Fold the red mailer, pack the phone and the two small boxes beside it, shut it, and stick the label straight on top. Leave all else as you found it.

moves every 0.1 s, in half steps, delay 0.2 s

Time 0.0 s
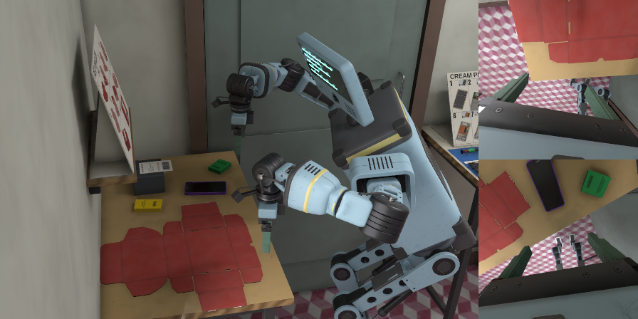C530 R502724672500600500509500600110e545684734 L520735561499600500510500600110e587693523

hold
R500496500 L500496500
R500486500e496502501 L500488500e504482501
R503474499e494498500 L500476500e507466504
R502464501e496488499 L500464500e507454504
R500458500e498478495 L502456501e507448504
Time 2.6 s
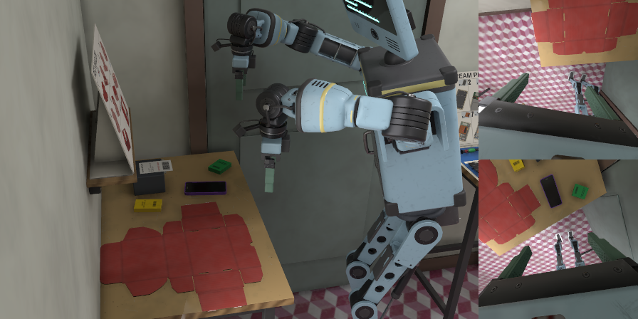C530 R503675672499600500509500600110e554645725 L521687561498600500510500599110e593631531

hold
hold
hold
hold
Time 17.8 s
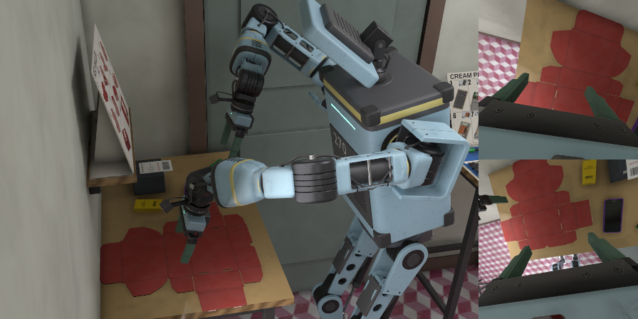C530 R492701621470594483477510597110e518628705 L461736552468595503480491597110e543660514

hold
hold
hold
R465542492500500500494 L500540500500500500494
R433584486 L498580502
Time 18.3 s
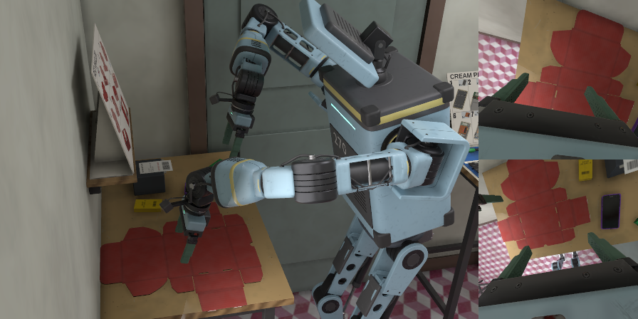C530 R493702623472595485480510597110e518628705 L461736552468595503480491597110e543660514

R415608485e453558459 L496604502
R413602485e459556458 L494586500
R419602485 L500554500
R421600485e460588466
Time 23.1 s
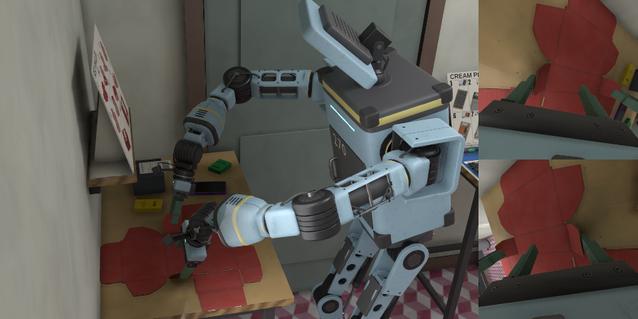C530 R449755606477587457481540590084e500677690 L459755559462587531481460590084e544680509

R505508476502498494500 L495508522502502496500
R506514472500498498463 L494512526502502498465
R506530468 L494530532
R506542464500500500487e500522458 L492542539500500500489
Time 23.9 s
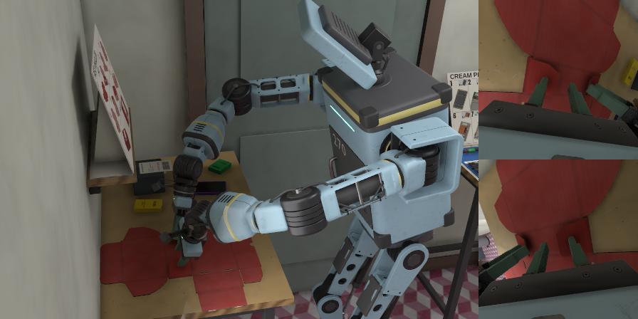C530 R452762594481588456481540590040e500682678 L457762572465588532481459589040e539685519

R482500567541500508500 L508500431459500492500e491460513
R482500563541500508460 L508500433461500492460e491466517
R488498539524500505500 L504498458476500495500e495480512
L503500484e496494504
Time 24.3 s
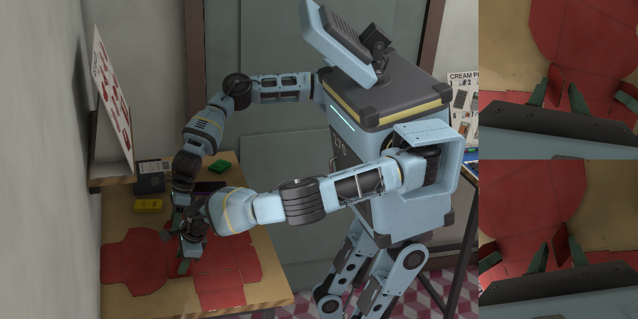C530 R449762605477595477479518596040e499677677 L458762561469594511480482596040e538679521

R502504502502500500500 L502504498498500498500
L500500500
hold
R498500502
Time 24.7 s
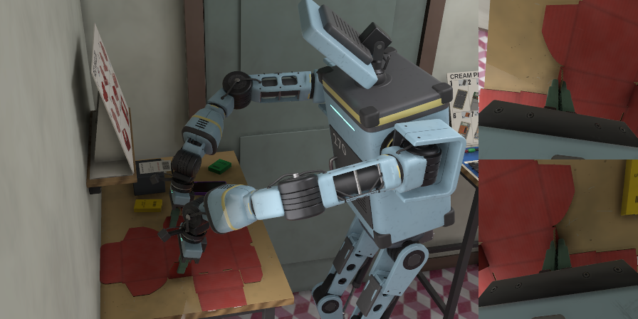C530 R448762608475596484479511597003e499675675 L459762557471596505480489597003e537677522

L500500498
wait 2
R504496502503502520505 L504498498489498517505
R508492502504502540500 L510494499480498533500
R510490503505502548500 L514490501478498541500
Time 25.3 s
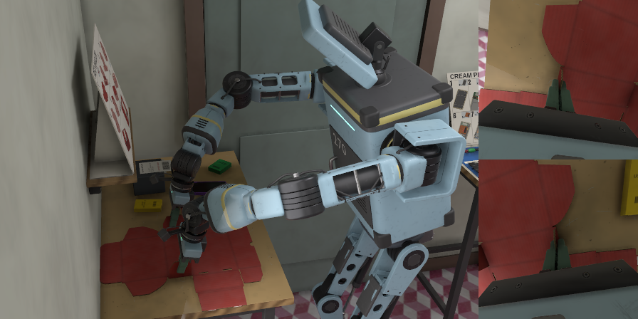C530 R448762608475596484479511597002e499675675 L459761557471596505480489597002e537677522

R510492507499502546500e502474498 L514492501484500541500
R509494510495500544500 L512496503489500543500
R507496512493500545500 L510496505490500543500
R505498514493500549500e498556536 L509498512491502547500e512560471
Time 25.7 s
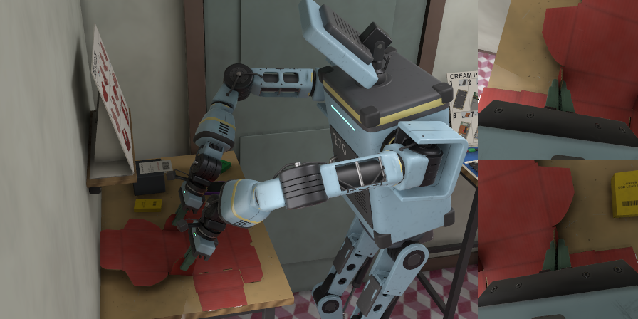C530 R450760608451586486478504598002e500667675 L461760558449586493480497598002e538669521

R501498518491500549500e501576544 L503498516491502547500e516582473
R493500518494502536500e502564538 L495500518494502534500e511572487
R485502521497502520505e503540524 L487502521497502520505e504546504
R479504519501502510500e505524520 L481504519
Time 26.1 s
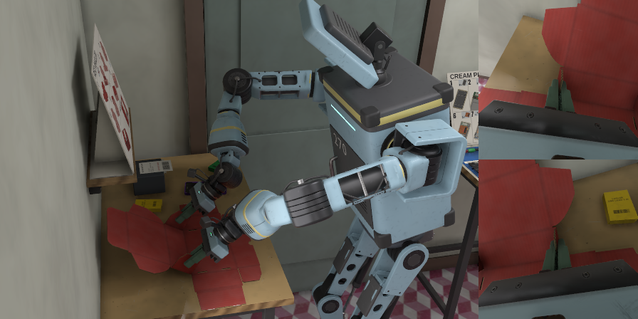C530 R452758610423561479476504597003e500676682 L463757560422560486481498598003e540679516

R479504517e505516518 L483504517
L489504511
L496506504502502494513
L502508500506504472500e507500484
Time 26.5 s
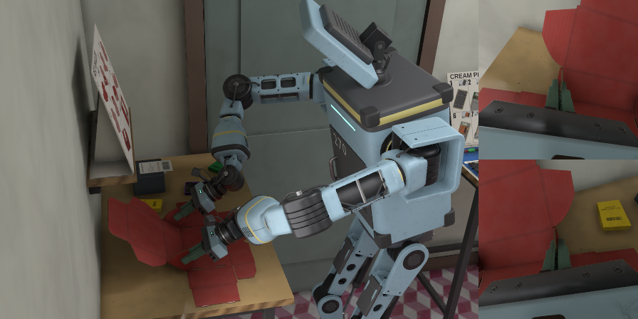C530 R449757613418554479477503597003e500682687 L460757563416553485481497598003e540685518

L502502498511504451500e511498475
L504502500513504441500e505502488
L502502502510502439500e498510508
L504502504508500439500e492524527
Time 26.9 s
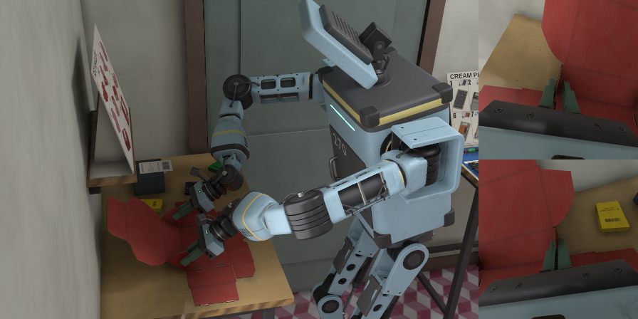C530 R449757614418553479477503597002e500682687 L460758563428569489482497598016e541685515

L506504506508500439500e485532545
L508506504509502441500
L506504504507502453500
L504500504505502476500
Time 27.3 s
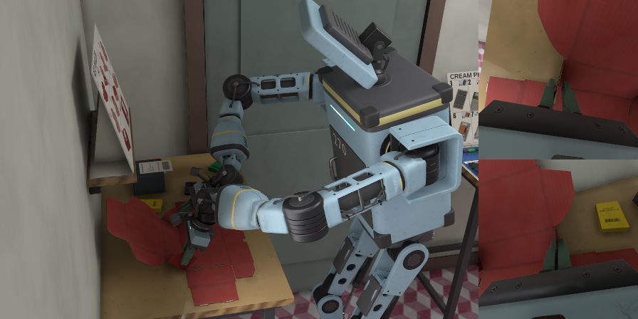C530 R449757614418553479477503597002e500682687 L461759564465594496481497598016e539689520

L502500502502500492496
hold
L498500500498500500497
hold
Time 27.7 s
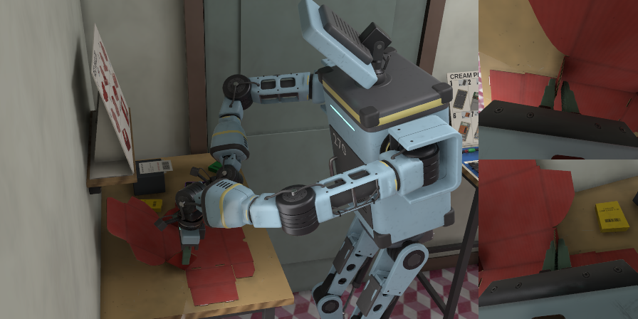C530 R449757614418553479477503597002e500682687 L462759564486599501482497598012e536690528

L498502498500500502497
hold
L500502500500500500500
hold
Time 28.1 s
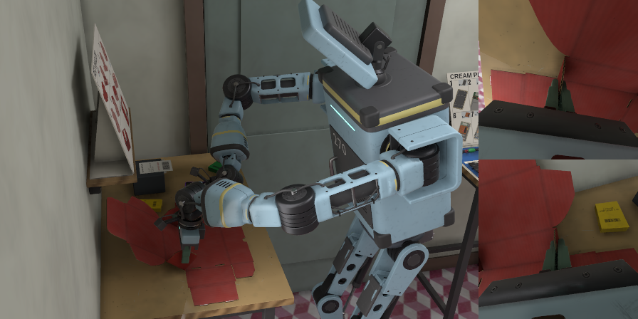C530 R449757614418553479477503597002e500682687 L462759564486599500482497598003e536690528

R500504500500500500522 L502502500496498508500
L508504504490496527500
R506498504500500500540 L514506505485494543500
R537476522502500494540e507494544 L518510505485496553500
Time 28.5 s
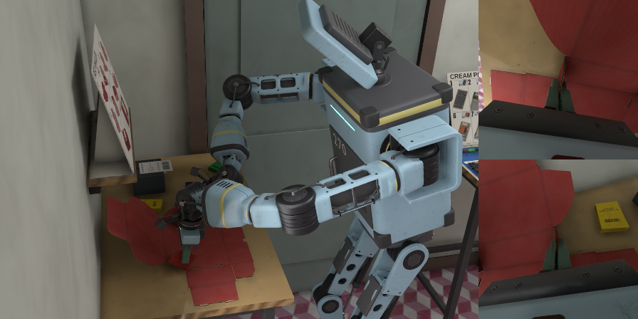C530 R449757614418553480477503597007e500682687 L462759564484599499481498598003e537690527

R560458540505500484540e510474570 L520514505487498555500
R551464553508500465540e510446566 L522516505489500555500
R529478554513502449540e509428548 L520520507489500555500
R515488555515502441500e512444541 L516522505489500555500
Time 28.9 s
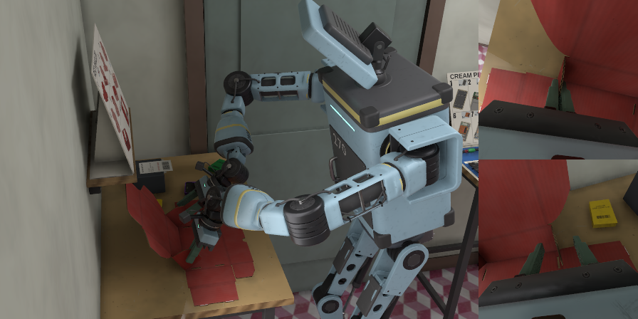C530 R456753619421558481478502597064e501680695 L465760565450586487477501597003e541690517

R509494554512502439500e515476543 L512520505491500549500
R507508558509500441500e514502541 L508516506496500528500
R506524560503500450500 L500508502500500502500
R499540554496500470500 L494500500504500470500e496486498
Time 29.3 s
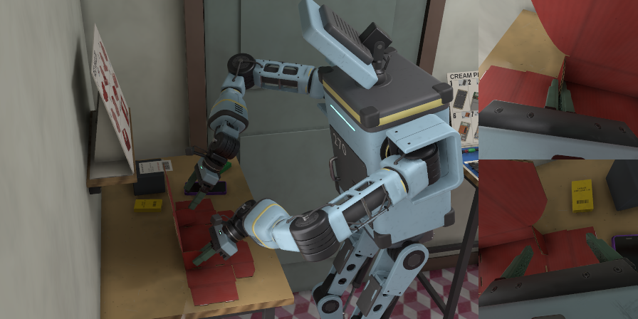C530 R460750630449585488479501598104e504670705 L468762566421557480476500597003e546700514

R494556542493500488500 L486494497509500445500e496486498
R496564526500500498500 L482492495512500435500e488484509
R497560512508500502500 L482490495514500435500e477474525
R498540502 L480492495512500437500
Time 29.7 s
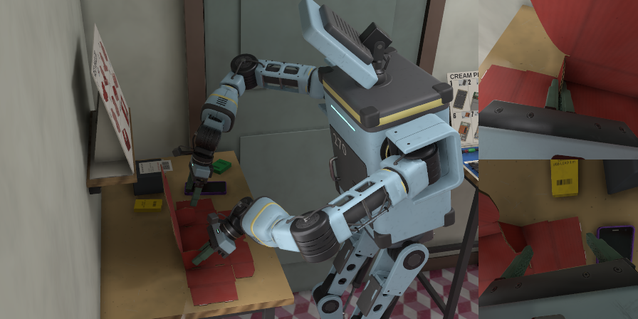C530 R460758642471595487479507598104e507674712 L467761566431570482476501597003e545699515

L480492495511500441500
R500502500 L486492501509500457521
L494494502505500480500
hold
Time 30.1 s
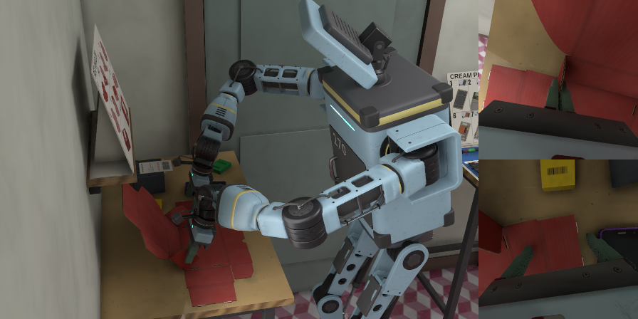C530 R459766643470595491479503598104e506678710 L463760565465593489477503597003e539694523

hold
L507480490504502500540
L519440479510506493540
L538430460508506498540
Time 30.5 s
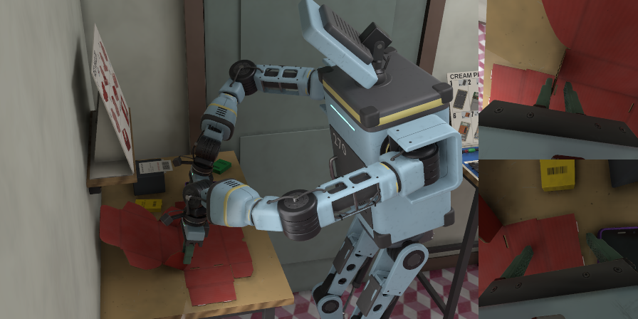C530 R460766643470595491479503598104e506678710 L462759565479597492477503597024e538693527

L561462442500502508540
L572500432497500514537e564496394
L562522434501498516500
L545536441505498512500
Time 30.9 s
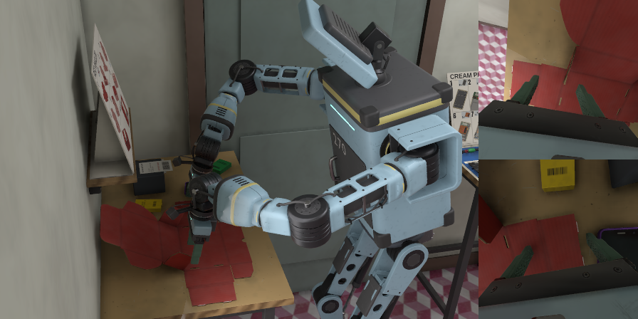C530 R459766643470595491479503598104e506678710 L470748557478597497480499598081e544689512

L527552450508498508500
L514560463508500504500
L507562478500500500500
L501550490492500498500
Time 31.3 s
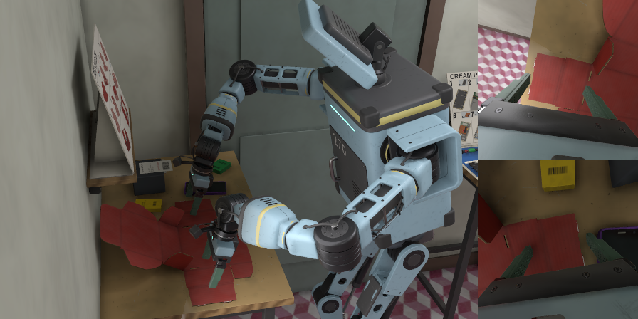C530 R460766643470595491479503598104e506678710 L480755544468595498479495598104e557692497

L500532500
L500514500496500498500
hold
hold
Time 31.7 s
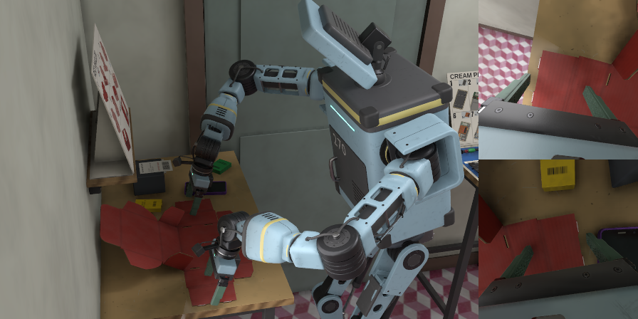C530 R460766643470595491479503598104e506678710 L481765541469595497479496598104e558697498

hold
R502498498494502498500 L496498500508502502500
R504496496488502497500 L492496500514502503500
R504504496490502499500 L494504500e506498494
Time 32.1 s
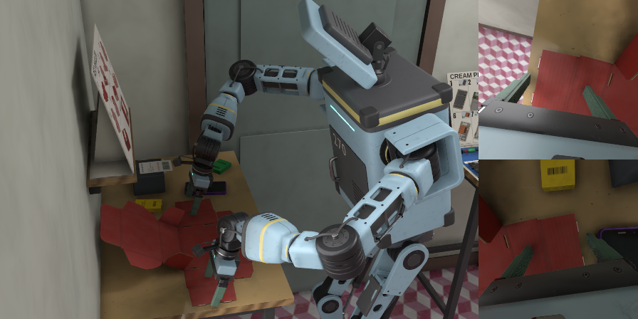C530 R460766643470595490480503598104e506678710 L481766542469595496480497598104e558697498

R504514496 L498514504504500500500
R503514488 L497512514502500500500
R505506480 L497506522
R505502478 L497502522
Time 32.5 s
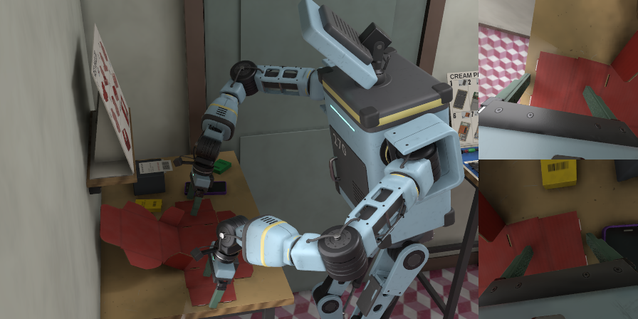C530 R460767642471595486481509598105e507679712 L480767542468595502480491598104e559698497

R501494486496498498500 L497494514
R501478490492498498500 L496478508506502502500
R501462488490500499500 L497462510510502503500
R503456484490500499500 L499456516512502503500
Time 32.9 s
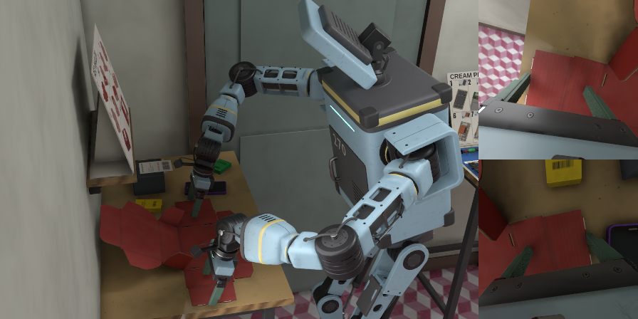C530 R461767640471595487481508598105e506679710 L480767544469595501480492598105e558698498

R505456480488498497500e505478510 L497456522512500501500
R504458474486498497500 L496458526512500501500
R505468478488500499500 L495468522512500501500
R499500512492500498500 L503500488
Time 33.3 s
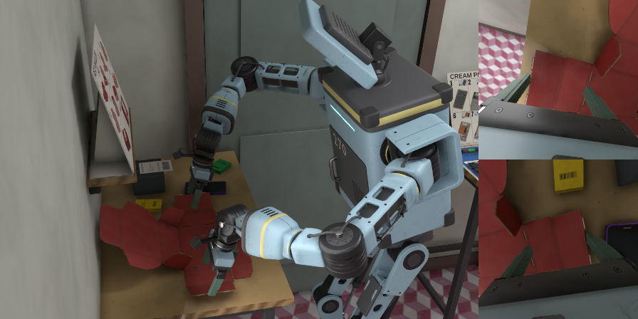C530 R461757638472594481481514597105e507676713 L479757546467594507480486597105e559695496

R491532549496500498492 L509532453504502502492
R491554555496500498500 L511552447504500502500e531514478
R498554528496500500490 L506554474504500502494
R502536496498500500500 L500536504
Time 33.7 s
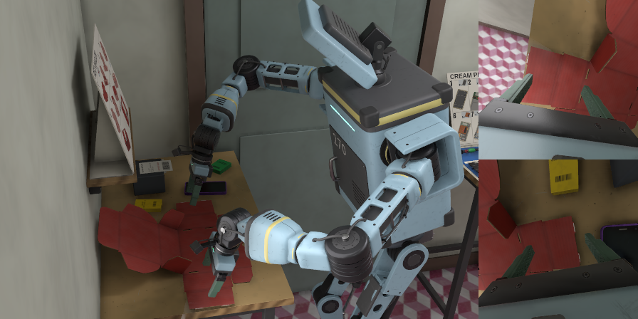C530 R460759643473593477481519596096e509676717 L480759541466593512481481596096e562695494

R504510474498500500494 L494510526502500500494
R501484476490500499500 L495486524508500502500
R501470490484500497500e509488517 L499470510516500503500
R502458494480500497500 L500460506520500505500
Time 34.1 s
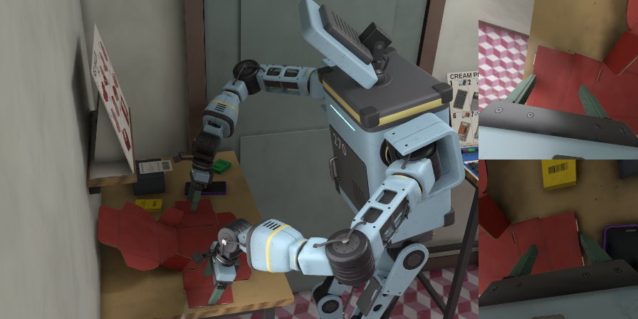C530 R460765642474593474481521596084e509680717 L480764542466593514481479596084e563698494

R503458488478500495500 L499460512522500505500
R505466480482500495500 L495466522520500503500
R504472474486500497500 L494470526516500501500
R504480466492500498500 L492478533508500502500
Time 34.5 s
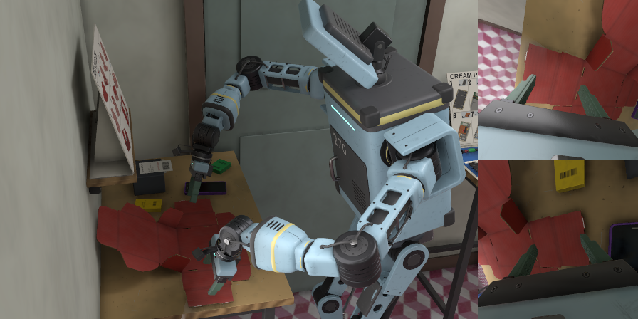C530 R461756640476589460482536592084e512678721 L480756545463589527482464592084e566697491

R506488466498500500500 L494488532
R503506482508500502500 L497506516492500498500
R498522504516500503479 L500522498482500497479
R497530514522500505500e487494477 L501530486478500495500
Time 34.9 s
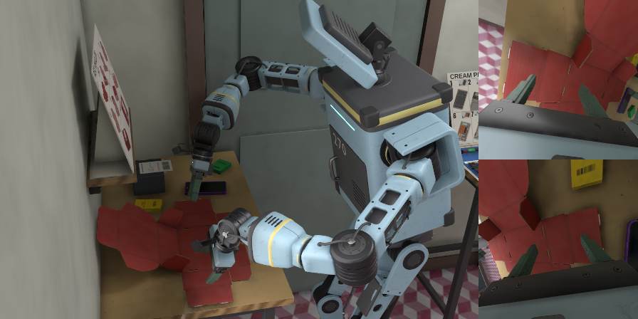C530 R462753634477587456482540590084e511678720 L478752550462587532482459590084e564697492

R499532516522500505467e486494475 L503532484478500495467
R497530514522500505500 L503530486478500495500
R497528514520500503500 L503528486480500497500
R498518508512500501500 L502518492488500499500
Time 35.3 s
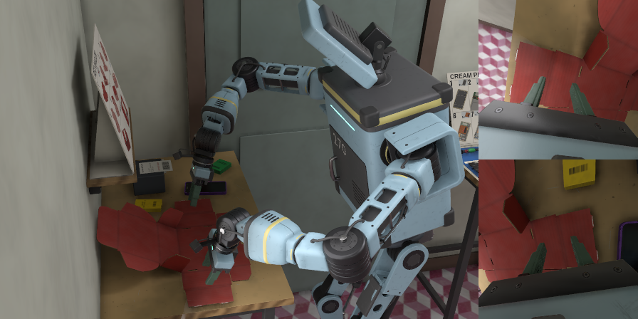C530 R462759636474592471481525595043e508677715 L479759548465592517481475595043e561697495

R500506504 Le494494500
hold
R500500500500500500460 L500498500500500500460
R498498500500500500460 L500500500500500500460
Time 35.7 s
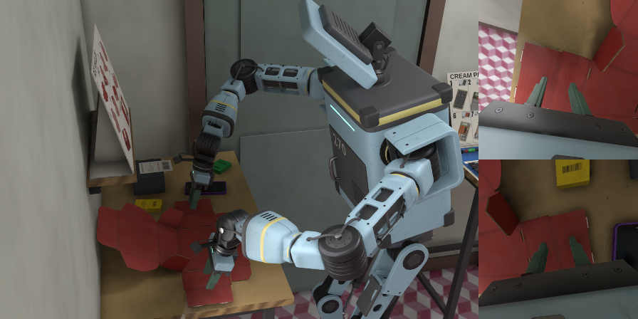C530 R461762637473594478481518597043e507678712 L479762547466594510481483597042e559697497

R500500500500500500460 L500500500500500500465
hold
hold
R500500500500500500470
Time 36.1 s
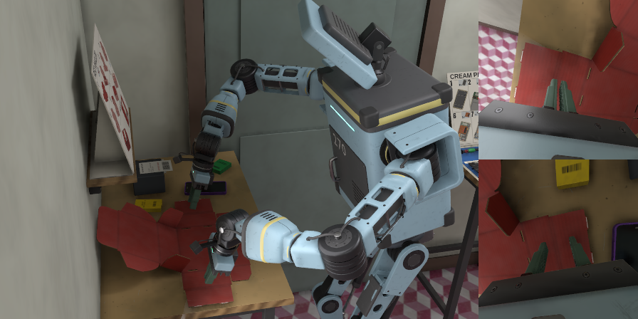C530 R461762637473594478481518597037e507678712 L479762547466594510481483597000e559697497

hold
hold
hold
hold
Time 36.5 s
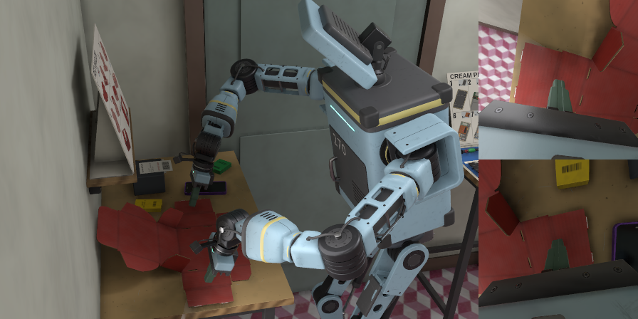C530 R461762637473594478481518597000e507678712 L479762547466594510481483597000e559697497

R500500500500500500540 L500500500500500500540
hold
hold
hold
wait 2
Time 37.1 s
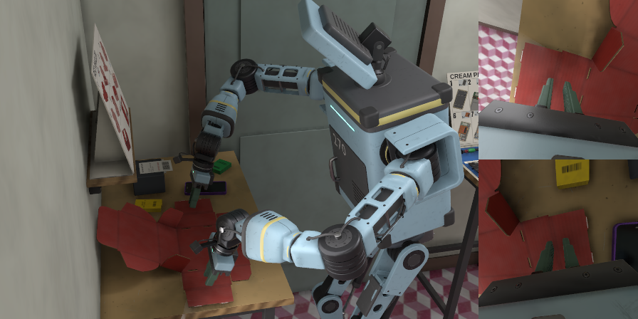C530 R461762637473594478481518597026e507678712 L479762547466594510481483597028e559696497

R498486506502500500540 L502488494498500498540
R497460518506500502540 L503462482494500498540
R495444524510500501540 L504442474492500498540
R496444526510500501535e507462514 L506444474490500499540
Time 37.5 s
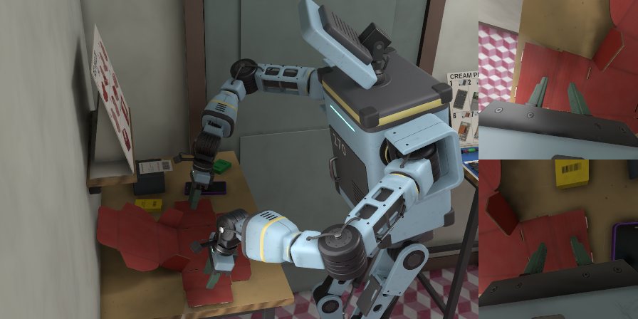C530 R461761638473594478481517597054e507677713 L479761546467594509481483597043e559696497

R495456520508498502500 L503458480492500498532
R497474512 L501474488
R500492504 L500490496
L500496498
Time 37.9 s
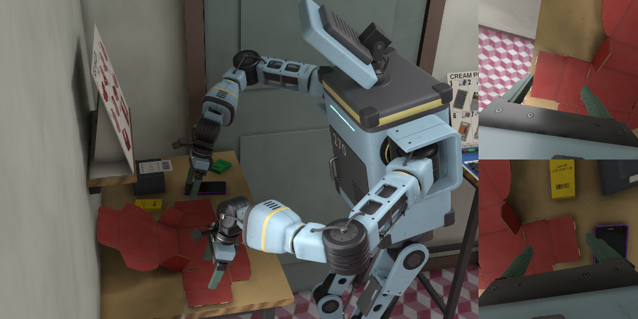C530 R460750643471594484480510597104e508670716 L480750541467594504480490598100e560690494

R498498500 L500498500
hold
hold
hold
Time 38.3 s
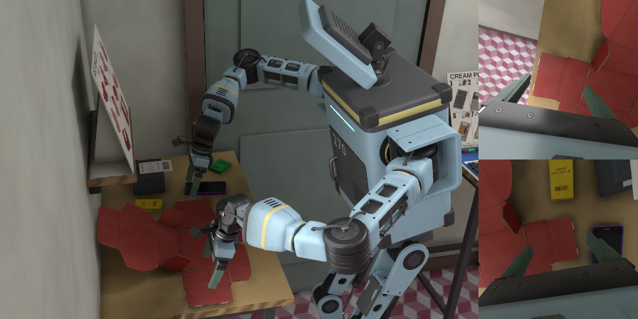C530 R460749643472595485480510598104e509670716 L480748541468595503480490598104e560689493

R500528494500502500500 L492528492498502500500
R497556488500504500500 L485556487498504500500
R499572488 L489574491
R499566490 L494568496e497524512
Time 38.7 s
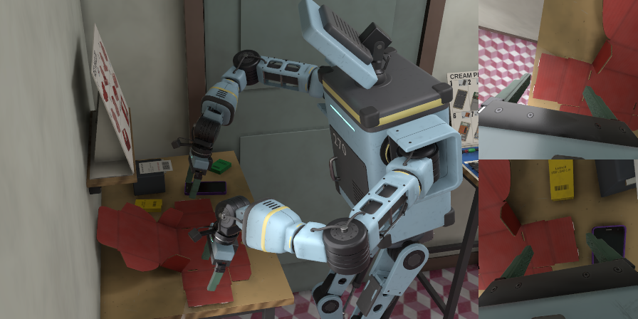C530 R460750643471595485481510598104e508671716 L479750540467595503481490598104e560690494

R502554496 L498556502
R502538494 L498538506
R501520488e493506482 L499520514
R505506478 L497506520
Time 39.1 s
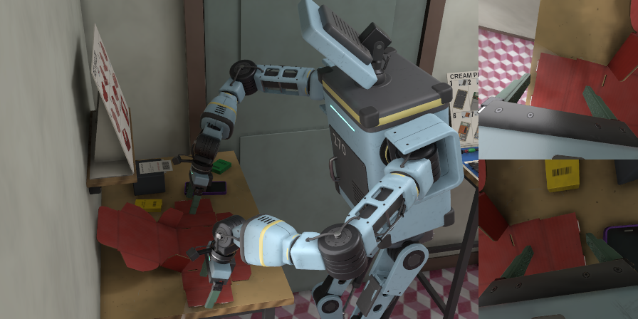C530 R460764641472595485482510598104e506678711 L478764539468595503482491598104e559696497

R503502480500500500500 L497504518
R502500494 L499502512
R502488494496500498500 L499488512506502500500
R502474492492500498500 L499472514510502501500
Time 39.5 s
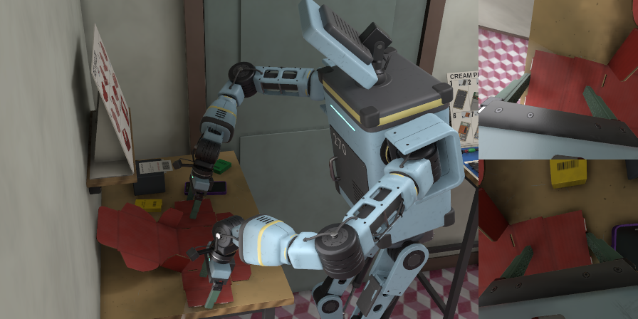C530 R460767638471595487482508598104e505679708 L477767541468595501481492598104e557697499

R501460484488498499500 L497458516512502503500
R503454478488498499500 L497456520512500503500
R504456474488500499500 L496456526512500501500
R505468478488500499500 L497468522512502501500
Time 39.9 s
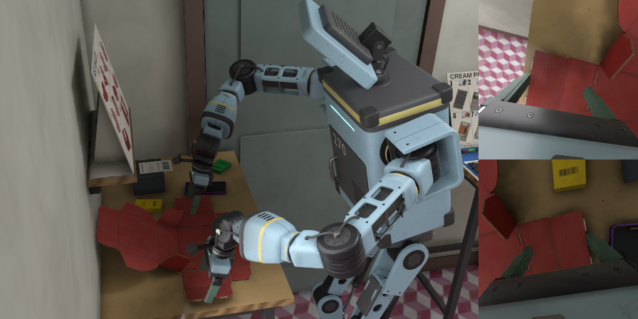C530 R460761637472594483483513598105e506677710 L477761543467594506482488598104e558696497

R499498512 L501498488510502501500
R493528549494498498496e516510535 L509530453506502502496
R491546551e516516529 L509546449504500500500
R496544530496500500496e509520514 L504544472504500502496
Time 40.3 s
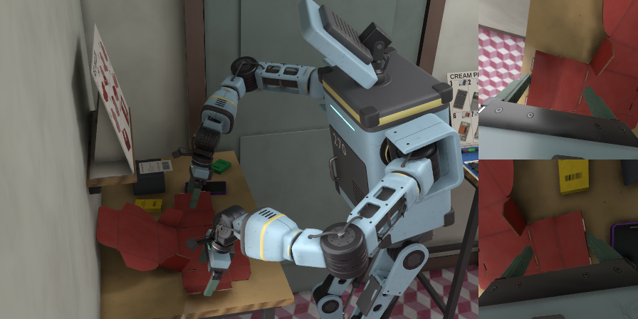C530 R461757636472594478483518597104e507676713 L477757544467594511482482597104e559695496

R502528498 L498526504504500502496
R505508476498500498496 L497508524504500500496
R502484472490500499500 L495482522508500502496
R499470490484500497496 L497470510514500503496e507488490
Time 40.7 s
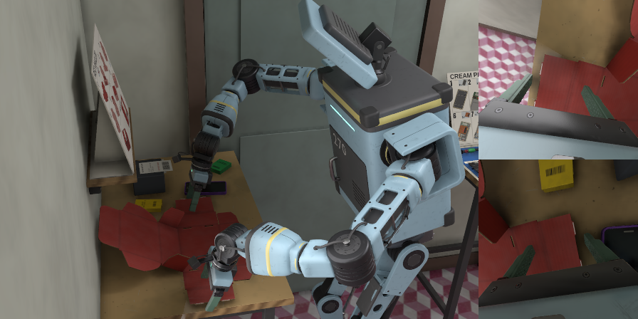C530 R459765643473593476483520596097e509679716 L478765538466593514483480596097e563698494

R502458494480500497500 L498458508520500503496
R503458486478500497495 L499458516522500503496
R505466478480500497500 L497466522520500503495
R506472468484500497500 L496472530516500503500
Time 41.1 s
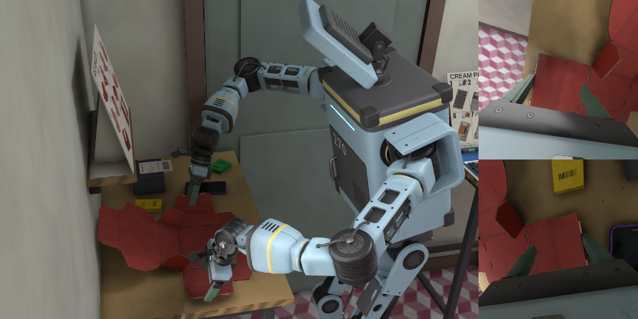C530 R460759639474591467483530594089e510678718 L477759541464591522483470594089e564697492

R506478464490500497500 L494478534
R506488464498500498500 L494488534
R503506482508500502500 L497506518492500498500
R500522502516500503496e487492477 L500524498484500497496
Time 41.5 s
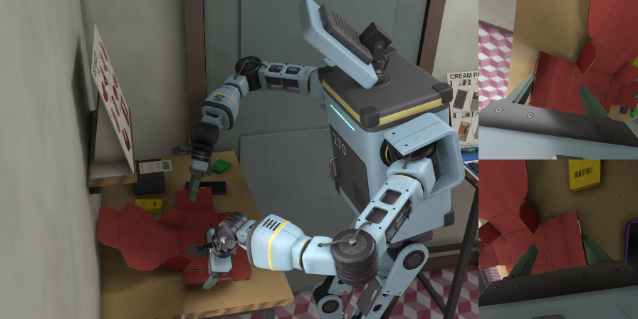C530 R461753634476587457484540590084e511678720 L477753546463587532484460590084e565696492

R497530512520500505500 L501530488480500497500
R497530514522500505496 L501530486478500497496
R497530514522500503500 L501530486478500497500
R497530514520500503496 L501530486480500495496
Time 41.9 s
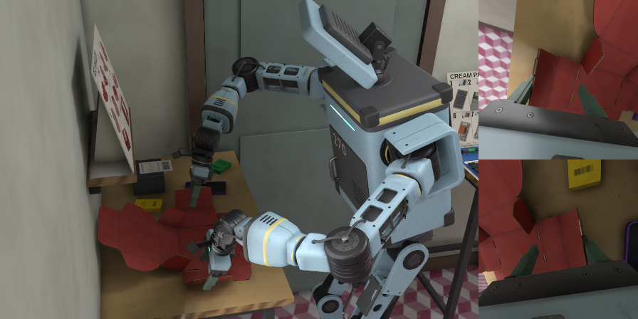C530 R461757633474591467483529594077e508677715 L477757547464591522483471594077e562696494

R498520508512500503500 L502520492488500497500
R500508502504500502496 L500508498494500500496
L502502500498500500500
R500500500500500500496 L502500502500500500496
